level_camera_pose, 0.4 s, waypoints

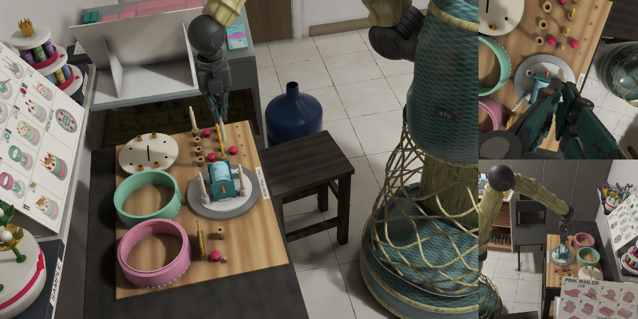R -147 862 1077, -1 100 1, 99 1 16, 6. Camera 1104, -8 69 72, 99 11 0
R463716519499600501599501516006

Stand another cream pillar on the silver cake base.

R471729509500600501599500516000
